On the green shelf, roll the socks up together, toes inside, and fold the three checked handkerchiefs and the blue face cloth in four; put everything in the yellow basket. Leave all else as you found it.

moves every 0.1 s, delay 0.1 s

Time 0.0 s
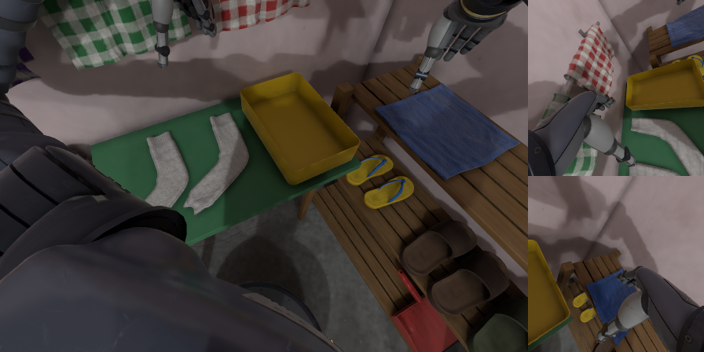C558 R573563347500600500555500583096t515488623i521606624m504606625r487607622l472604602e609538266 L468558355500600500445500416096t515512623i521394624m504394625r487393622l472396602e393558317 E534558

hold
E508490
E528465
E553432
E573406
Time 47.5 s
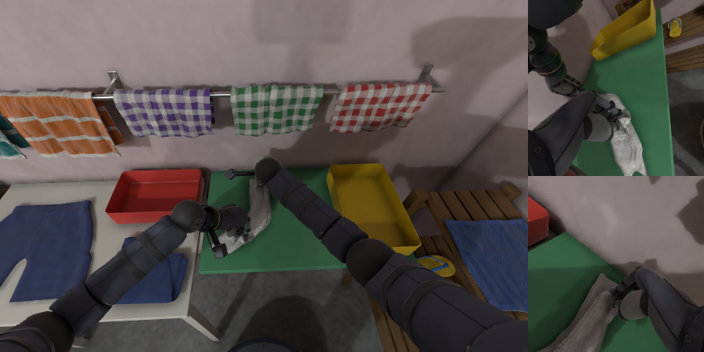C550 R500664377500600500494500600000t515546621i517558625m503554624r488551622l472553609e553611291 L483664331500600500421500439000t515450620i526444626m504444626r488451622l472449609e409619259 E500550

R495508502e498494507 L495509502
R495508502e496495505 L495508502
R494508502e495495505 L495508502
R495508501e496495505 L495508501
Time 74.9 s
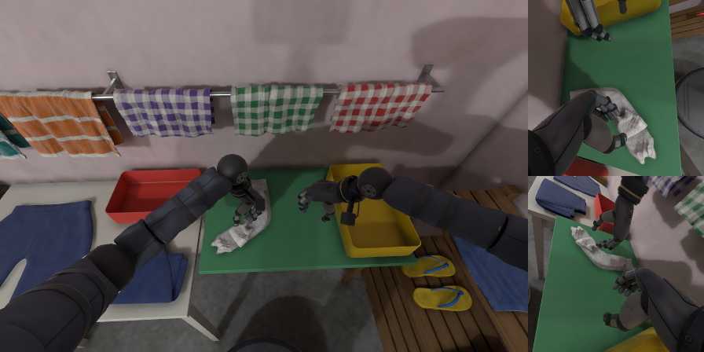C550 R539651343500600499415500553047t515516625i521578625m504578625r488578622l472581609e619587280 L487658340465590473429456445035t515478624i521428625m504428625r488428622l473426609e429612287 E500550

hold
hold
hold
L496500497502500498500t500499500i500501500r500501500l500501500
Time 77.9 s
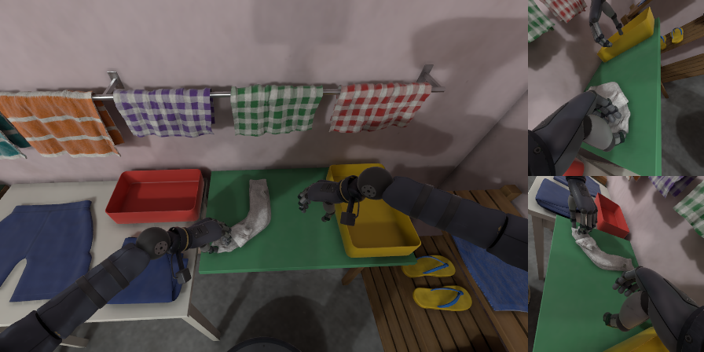C550 R539651343500600499415500553047t515516625i521578625m504578625r488578622l472581609e619587281 L469672327516598511421519441023t515472624i521434626m504434626r488433621l473431609e396614246 E500550

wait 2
L501503500t500499500i500502500m500501500r500506500l500507500
Lt500494499i500504499m500503499r500507500
L501503500t501488497i500507498m500504498
L502502501501501499500t501483495i500509497m500505498r500503500l500503500
L502501501t501486496i500508498m500504499
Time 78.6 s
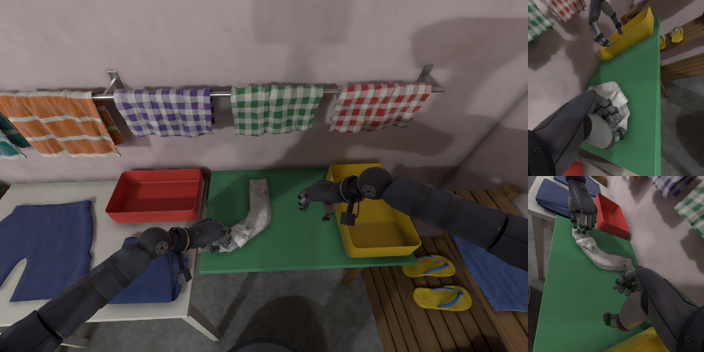C550 R539651343500600499415500553047t515516625i521578625m504578625r488578622l472581609e619587281 L469673327516598511421519441011t516465622i521439624m504437624r488440621l473438609e396614246 E500550

L501500501t501486495i500508498m500505499r500502500
L502501500501500499500t502488495i500507498m500505499r500502500l500502500
L502501500502500498500t501490496r500503500l500503500
L501501500502500497500i499508498m501503500r500503500
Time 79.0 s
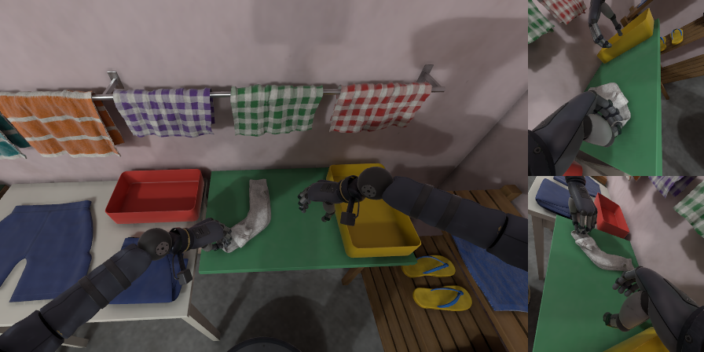C550 R539651343500600499415500553047t515516625i521578625m504578625r488578622l472581609e619587281 L470673327517598513421522442000t516456620i521443624m504443623r488442622l472440609e397615246 E500550

L500502501502500497500t501492497r500503500l500503500
L500502501502500497500t501491497m500502500
L501501501502500497500t501491497i500509497r500502500l500502500
L501501500501500498500t501489496i500510497m500503500l500502500
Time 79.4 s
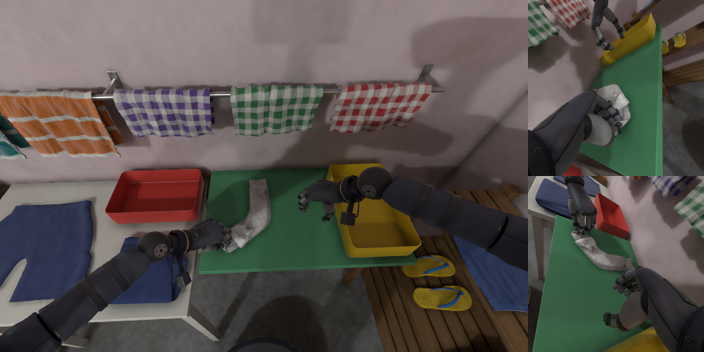C550 R539651343500600499415500553047t515516625i521578625m504578625r488578622l472581609e619587280 L470674328522596516422527443000t516456621i521443624m504444624r488445622l472443609e396614245 E500550

L501502500501500498500m500503499r500502500
L501502500502500498500t502485494i499513496m500505499
L501502500502500498500t502486494r500502500l500501500
L501503500501500498500t503477488i498517492m501507497l500502500
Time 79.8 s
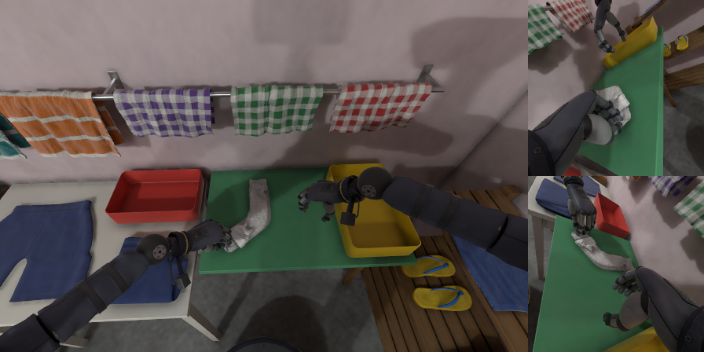C550 R539651343500600499415500553047t515516625i521578625m504578625r488578622l472581609e619587281 L471674328525595519423531444000t516456621i522443625m504446624r488447622l472445609e396614245 E500550

L501503501501500498500t503475487i498519492m501507497r500502500
Lt503474486i498520491m501507496
L500502500
Lm500508496r500501500l500501500
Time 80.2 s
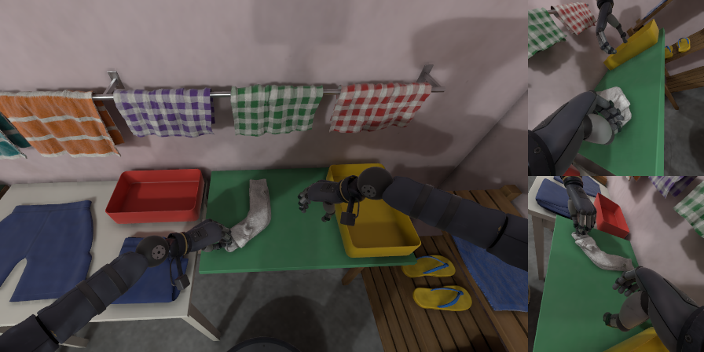C550 R539651343500600499415500553047t515516625i521578625m504578625r488578622l472581609e619587281 L471674328527594520424534444000t517454621i524443625m505446624r488449622l472447609e396614245 E500550

L500502500
hold
L500503500
hold
L500503500500500500500
hold
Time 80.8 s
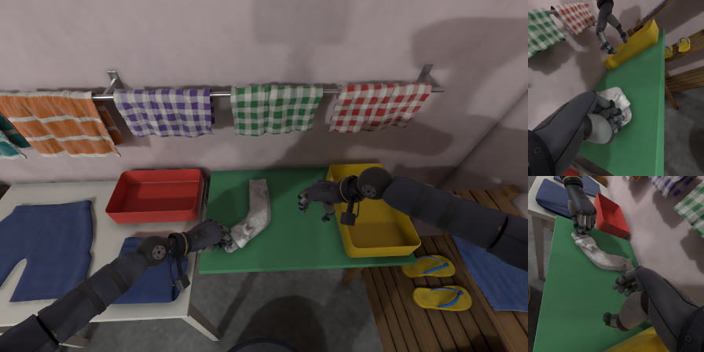C550 R539651343500600499415500553047t515516625i521578625m504578625r488578622l472581609e619587281 L471674328527594520424534444000t517454621i526443625m504447624r488450622l472448609e396614245 E500550

hold
L501501500498501502500
L501499500496501505500
L502497501495500507500
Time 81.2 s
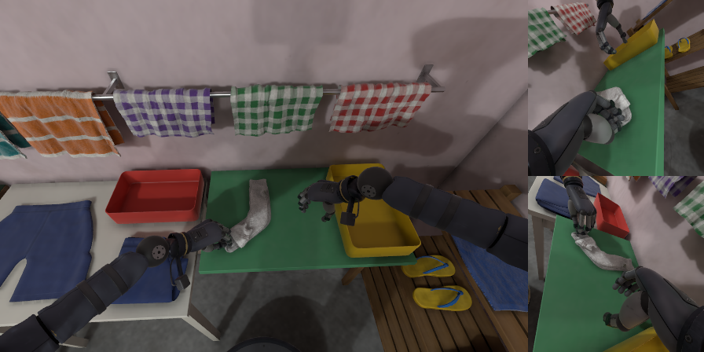C550 R539651343500600499415500553047t515516625i521578625m504578625r488578622l472581609e619587281 L471674328527594520424533445000t517454621i526443625m504447624r488450622l472448609e396614245 E500550

L503495502494500509500
L503493502493500510500
L502492502493499510500t502475486l500501500
L502493502493500509500
